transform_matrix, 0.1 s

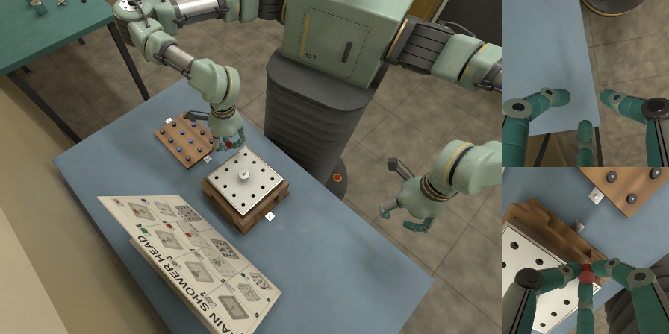R 402 -137 137, 0 0 -100, -100 8 0, 15, tips 0 -14 146, 14 8 146, -14 8 146. L 371 344 170, 0 0 -100, -100 -7 0, 39, tips 0 27 146, 24 -14 147, -24 -14 147. Base. Camera 744 160 818, -40 -26 -88, -52 85 -1
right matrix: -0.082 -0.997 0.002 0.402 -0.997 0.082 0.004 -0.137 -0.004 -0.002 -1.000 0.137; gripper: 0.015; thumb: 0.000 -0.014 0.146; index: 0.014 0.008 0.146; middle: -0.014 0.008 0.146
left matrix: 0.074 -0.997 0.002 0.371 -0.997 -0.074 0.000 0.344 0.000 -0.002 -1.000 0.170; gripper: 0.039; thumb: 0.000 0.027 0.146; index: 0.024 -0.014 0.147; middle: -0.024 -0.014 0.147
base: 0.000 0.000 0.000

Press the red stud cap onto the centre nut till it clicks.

right matrix: -0.081 -0.997 0.000 0.437 -0.997 0.081 0.005 -0.079 -0.005 0.000 -1.000 0.176; gripper: 0.000; thumb: 0.000 0.007 0.134; index: -0.014 -0.006 0.126; middle: 0.015 -0.008 0.125
left matrix: 0.074 -0.997 0.002 0.371 -0.997 -0.074 -0.001 0.345 0.001 -0.002 -1.000 0.169; gripper: 0.040; middle: -0.024 -0.015 0.147
